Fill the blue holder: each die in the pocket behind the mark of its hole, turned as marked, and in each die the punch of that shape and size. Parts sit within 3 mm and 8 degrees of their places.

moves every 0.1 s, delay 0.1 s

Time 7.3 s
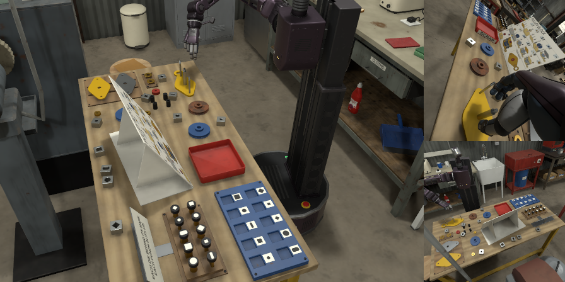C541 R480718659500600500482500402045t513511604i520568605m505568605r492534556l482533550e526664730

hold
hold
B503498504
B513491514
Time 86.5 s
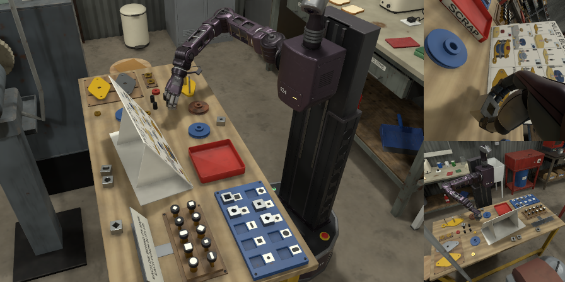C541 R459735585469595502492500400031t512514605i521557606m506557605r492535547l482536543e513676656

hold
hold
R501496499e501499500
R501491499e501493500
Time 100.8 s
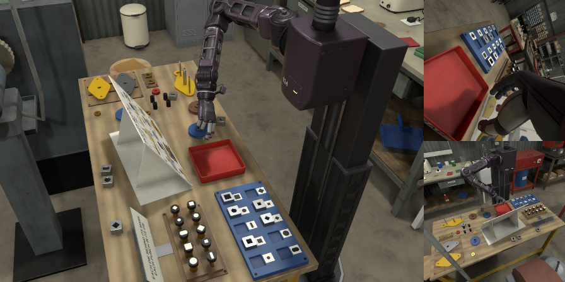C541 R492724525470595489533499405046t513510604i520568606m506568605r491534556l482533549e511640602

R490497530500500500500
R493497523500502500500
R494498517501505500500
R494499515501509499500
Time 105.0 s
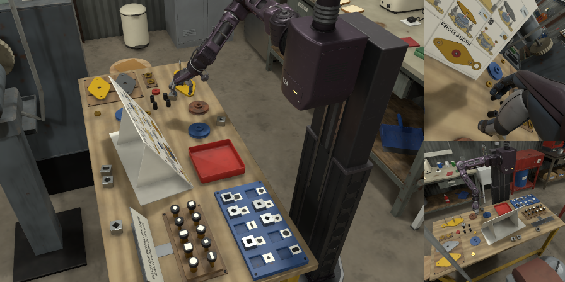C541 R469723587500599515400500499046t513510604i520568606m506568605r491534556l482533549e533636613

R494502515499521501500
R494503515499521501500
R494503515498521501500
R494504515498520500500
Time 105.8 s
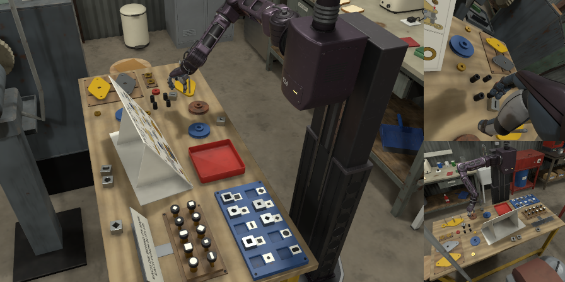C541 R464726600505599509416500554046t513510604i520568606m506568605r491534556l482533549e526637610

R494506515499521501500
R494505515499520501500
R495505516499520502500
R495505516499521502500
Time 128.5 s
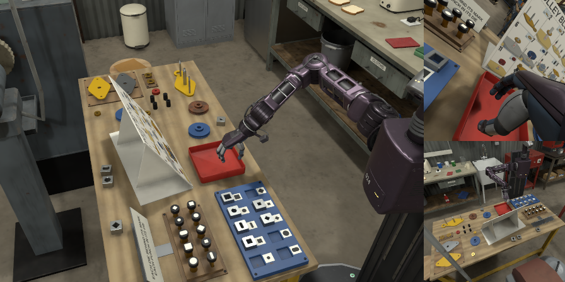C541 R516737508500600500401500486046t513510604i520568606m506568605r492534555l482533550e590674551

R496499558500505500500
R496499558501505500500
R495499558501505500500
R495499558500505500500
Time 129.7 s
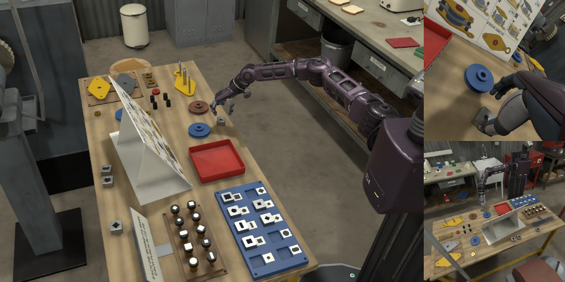C541 R510738575500600499400500504046t513510604i520568606m506568605r492534555l482533550e593677552

R500513506
R501507501
hold
hold
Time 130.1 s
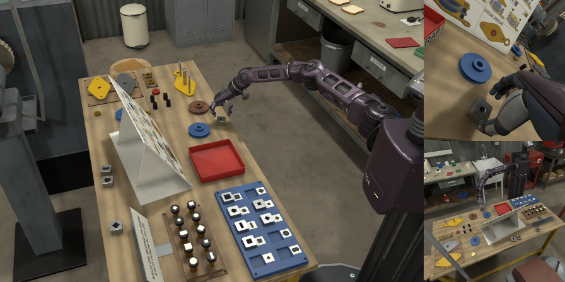C541 R509744579500600500400500504046t513510604i520568606m506568605r492534555l482533550e588680550

hold
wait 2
R501499498
R500499497
hold
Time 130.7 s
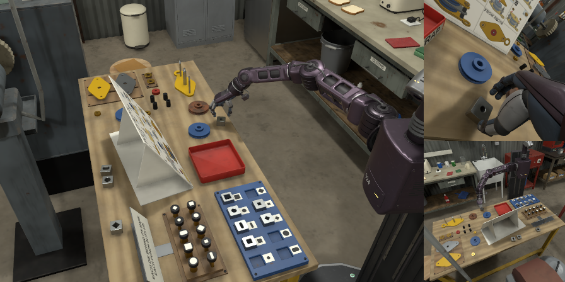C541 R509744579500600500400500504046t513510604i520568606m506568605r492534555l482533550e588680550

hold
R501499499
hold
R501503499
R500510499500501500500
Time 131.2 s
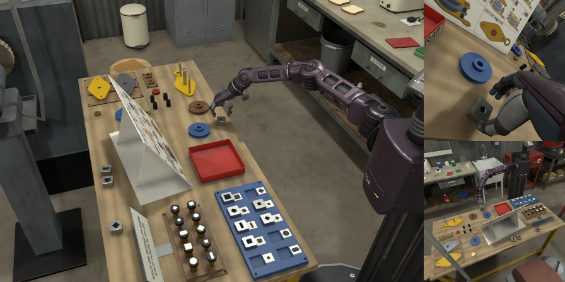C541 R509744579500600500400500504046t513510604i520568606m506568605r492534555l482533550e588680550

R499514499
R499515499
R500511499
hold
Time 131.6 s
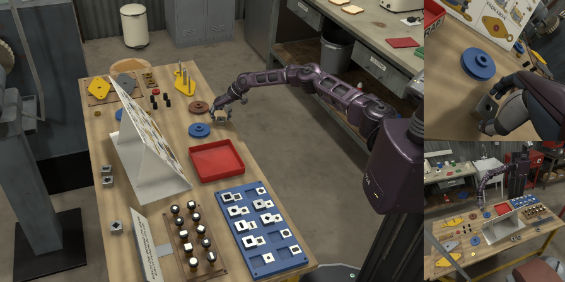C541 R509750580500600500400500505046t513510604i520568606m506568605r492534555l482533550e586682549

hold
hold
Rt500505500i500495500m500495500
hold
Rt500505500i500495500m500495500
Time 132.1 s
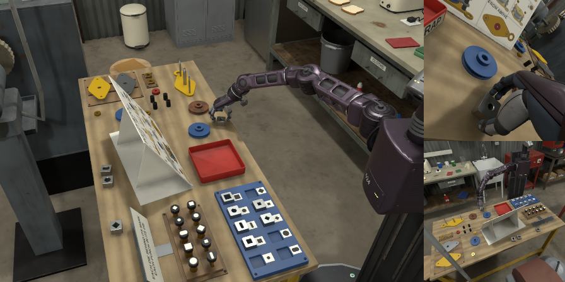C541 R509750579500600500400500505042t513512605i520566606m506566605r492534555l482533550e586683548

Rt500504500i500494500m500495500
Rt500504500i500494500m500495500
Rt500501500i500499500m500495500
Rt500505499i500497499m500498499
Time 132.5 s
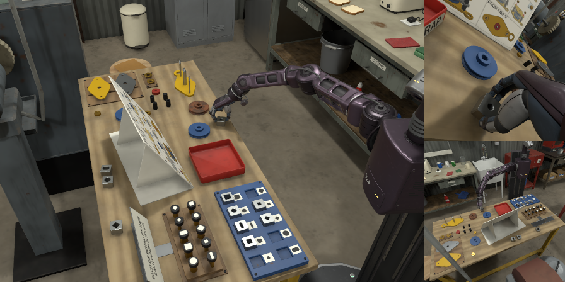C541 R509750580500600500400500505034t513515605i520561606m506561605r492534555l482533550e586683548

Rt501515497i499493498m499495498r500500498l500500499
Rt502524494i499488497m499491496l501500498
Rt502524493i499488497m499490496r500500497
R501494498t502525493i499487497m500489496l501501498
R501486498t502524493r500500498l501500498
R501474496i498486497r500500498
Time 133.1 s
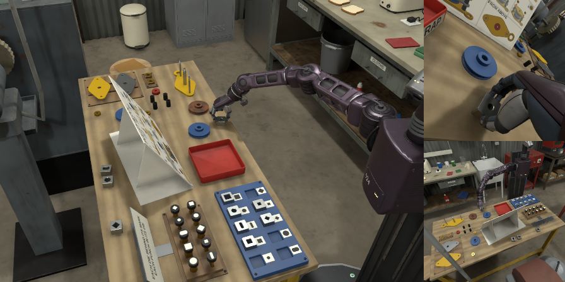C541 R509749579500600500400500505031t513517604i520560605m505560605r492534552l483533547e586683549

R502465491500499501500r500500498l500500498
R504463481501498501500
R505469469501498501500r499500498l500500498
R507478458501497500500
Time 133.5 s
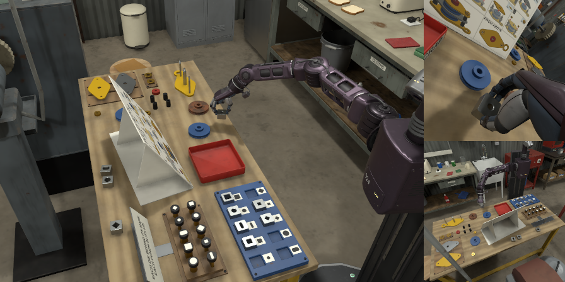C541 R509737575499600501400499504031t512517604i520560606m506560605r492534550l482533545e592677551

R507489449500497500500
R508496443500497501500r500501498l500501499
R508498441500497501500
R508498441500496501500
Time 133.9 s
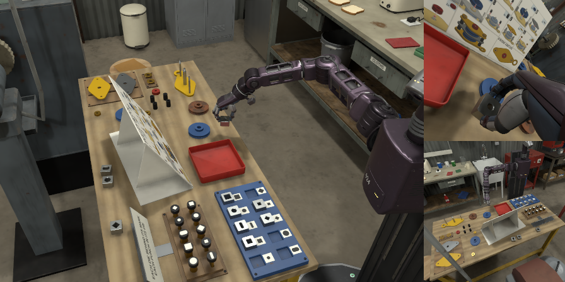C541 R512734555498600502400498500031t513517604i520560606m506560605r492534548l482533544e601676554

R508499441500496501500
R508500441501496501500
R508499441501496501500
R508499441500496500500
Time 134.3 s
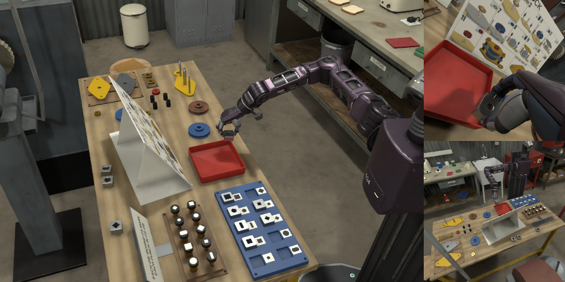C541 R515733536497600503400497495031t513517604i520560606m506560605r492535548l482534543e602677555

R508499442500496500500e483494495
R508499442500496501500e479493493
R508499442500496501500e474493490
R509500441500496501500e469493487
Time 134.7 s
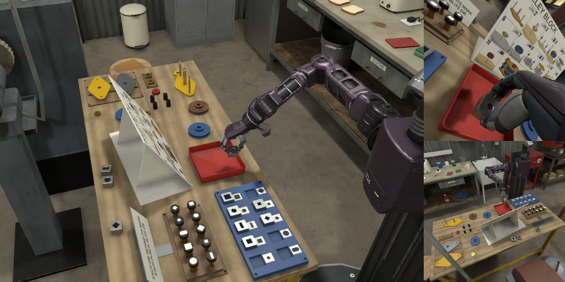C541 R518733510495600504401496489031t513517604i520560606m506560605r492535548l482534543e596675553

R508499441501496501500
R508499441501496501500
R508499442500496501500
R508499442500496501500e459494472
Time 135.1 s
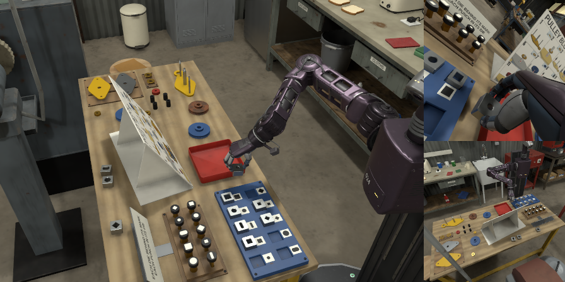C541 R521734490494600505401495485031t513517604i520560606m506560605r492535548l482534543e582672547

R509499441500496501500e457493466
R509499441501496501500e456492459
R509499441501496501500e458496454
R508499442501496501500e461494450
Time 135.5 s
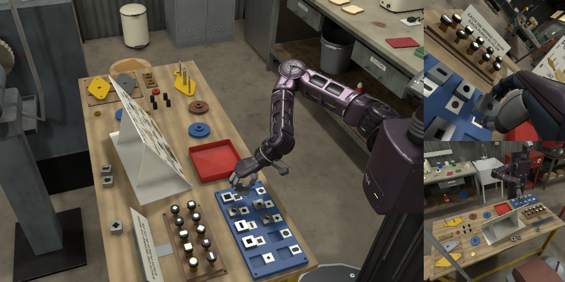C541 R525734465492600505402493479031t513517604i520560606m506560605r492535548l482534543e565670533

R508499442500496501500e465488444
R508499442500496501500e469477438
R509499442500496501500e476476433
R509498442501497501500e482477432
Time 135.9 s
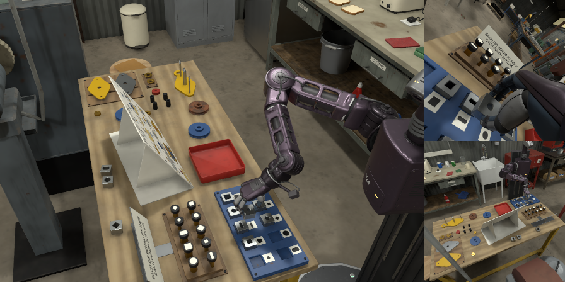C541 R527734442491599505404492474031t513517604i520560606m506560605r492535548l482534543e551665511

R509498443501497501500e489479432
R508501446500497501500e494486437
R508507452500497501500e497498446
R506513463e497511461
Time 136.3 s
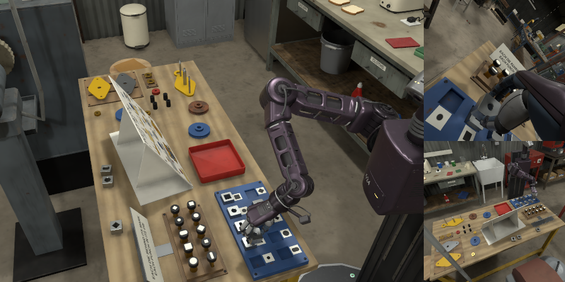C541 R530734423489599506405492470031t513517604i520560606m506560605r492535548l482534543e546658485

R504520475500498501500e497518473
R503522486e497520484
R502518494e498516491
R502511498e499508496
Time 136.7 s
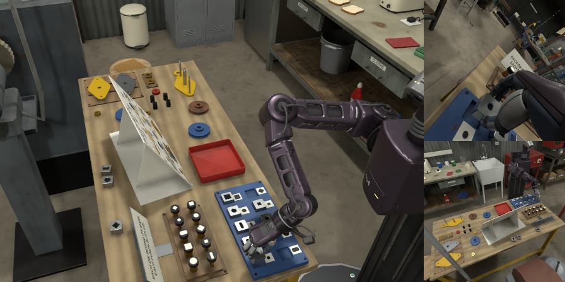C541 R532742411488599506406491468031t513517604i520560606m506560605r492535548l482534543e545663472

hold
hold
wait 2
Rt504524493m499489497r500501499l500501499
R500499500
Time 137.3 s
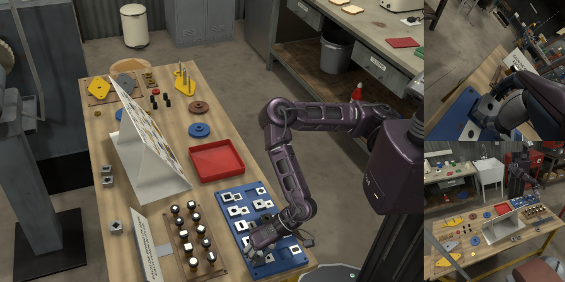C541 R532744411488599506406491468031t513517604i520560606m506560605r492535548l482534543e544665471

R500500501
hold
hold
Rt501525493m500490497
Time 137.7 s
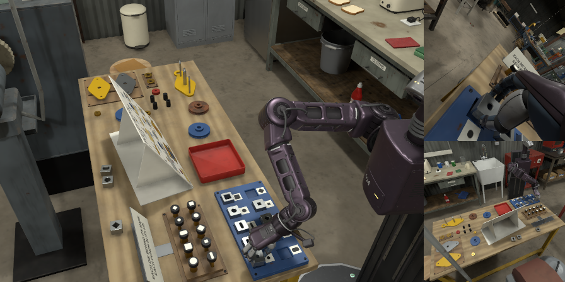C541 R532745411488599506406491468031t514517604i520560606m505559605r492536547l482535542e544665471

hold
hold
R502499500500499500500
R502499500500498500500
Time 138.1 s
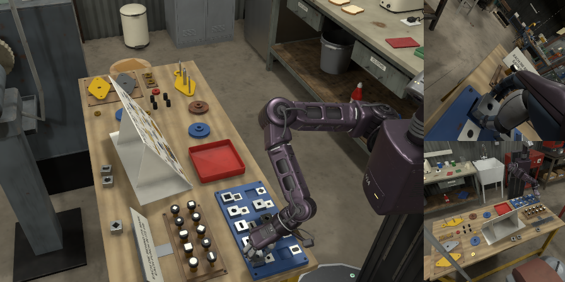C541 R532745411488599506406491468031t514517605i520560606m505560605r492536547l482535542e544665471

R502501500500498500500
R501502499
R502502499500500499500
R503501498499500497500
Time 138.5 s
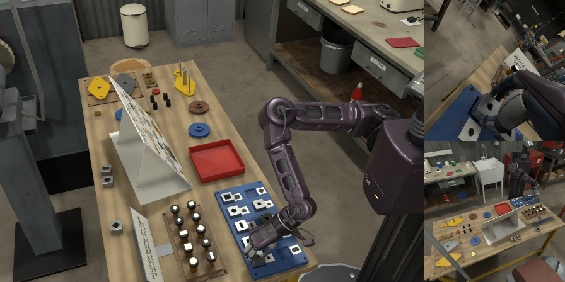C541 R532745412488599505406491466031t514517604i520560606m505560605r492536547l482535542e544666472

R501502499496500493500t501524493
R499503501494500490500e498509519
R498504501496500492500e498512518
R499504501498500496500e499513510
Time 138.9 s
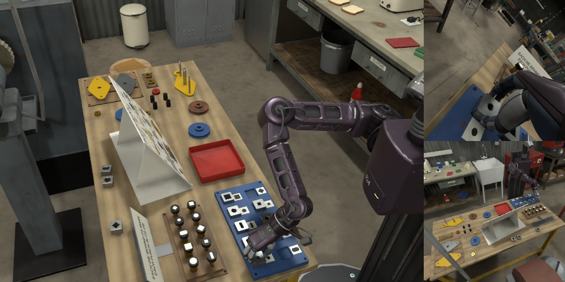C541 R532747411497600501406497466031t512517604i520560606m505560605r492536547l482535542e544668476

R500504500e499509506
R500503500
hold
hold
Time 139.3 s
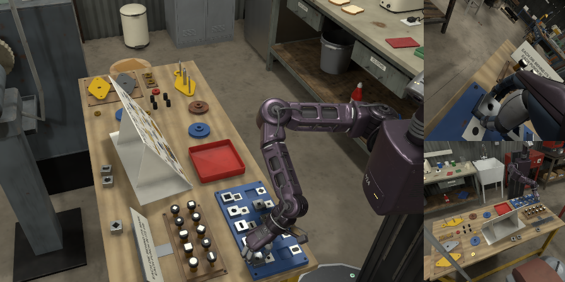C541 R532748412500600500406500466031t512517604i520560606m505560605r492536547l482535542e543671479

R500499499
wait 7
Rt502523493i499487496
R501500500t501511498i499494499m500495499
R501501500t500499500i500501500m500501500
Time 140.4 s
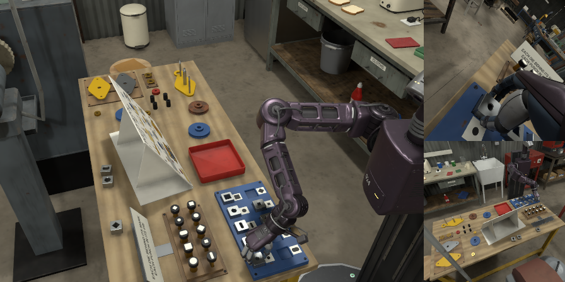C541 R532748412500600499406500466031t512517604i520560606m505560605r492536547l482535542e543671479

Rt500498500i500503500m500503500
R501501500t500496500i500505500m500505500
Rt500493500i500509500m500508500r500500501l500499502
Rt500495500i500507500m500506500r500499503
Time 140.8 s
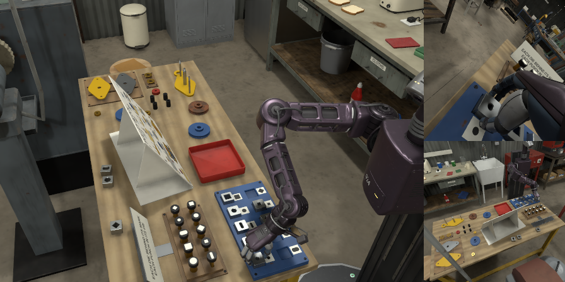C541 R532748412500600499406500466036t512514604i520562606m505562606r492536547l482535542e543672479

Rt500498500i500504500r500497504l500498505
Rr500499505
Ri500499500l500500502
Rr500500503l501500501
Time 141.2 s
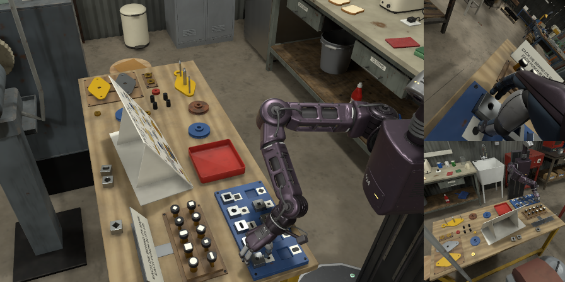C541 R532749412500600499406500466047t512510604i520569606m505568606r492533551l482533547e543672479

R501494500l501500501
R501486501r500500502
R497476505500502500500r500500502l500500501
R491470512500505500500l500500502
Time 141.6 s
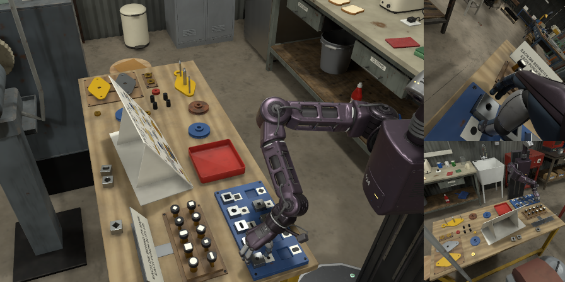C541 R532746412500600499406500466046t512510604i520568606m505568606r492534554l482533548e543670480

R483469522500508500500e505475521
R475473531500510500500
R470480538501511500500
R467485542501512500500
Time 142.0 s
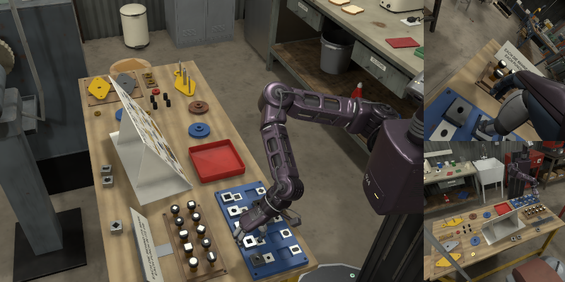C541 R526735420500600499403500475046t512510604i520568606m505568606r492534555l482533550e545662488

R466487543500512500500e509491531
R466487542500512500500
R467487542500512501500
R468487541501512501500
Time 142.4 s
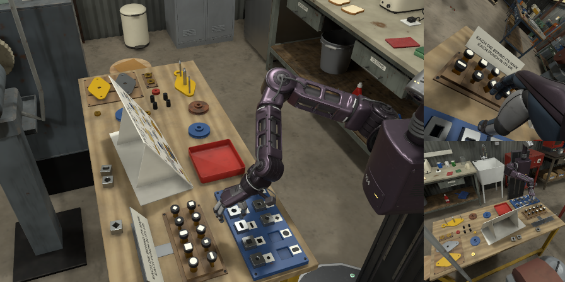C541 R512730437500600499400500491046t512510604i520568606m505568606r492534555l482533550e548658500

R471489537501510500500
R475490531501508500500
R481492524500506500500e505497509
R486493517500504501500
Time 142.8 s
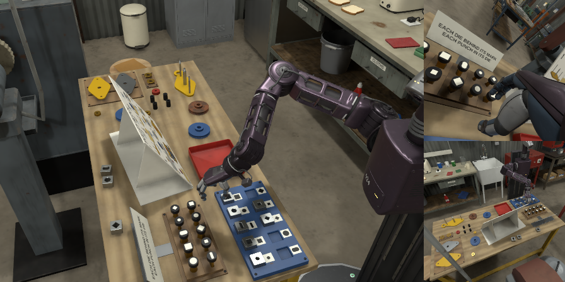C541 R500725452500600500400500505046t512510604i520568606m505568606r492534555l482533550e551658508

R491495511500503501500
hold
hold
hold
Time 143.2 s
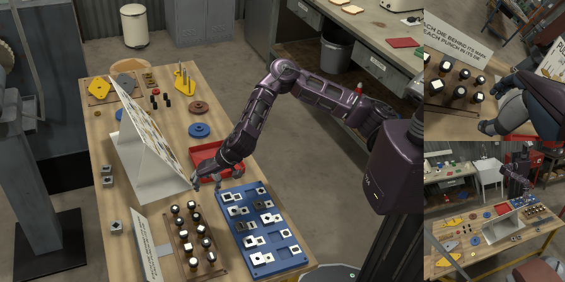C541 R495724457500600499400500510046t512510605i520568606m505568606r492534555l482533550e552657510

hold
hold
hold
R502500498
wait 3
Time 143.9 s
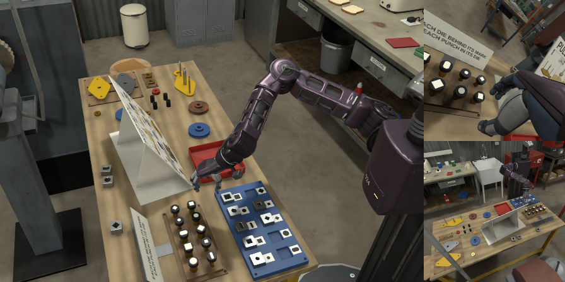C541 R496724457500600499400500510046t512510604i520568606m505568606r492534555l482533550e552657510

B499501500
B496509500
B491523500
B486537500
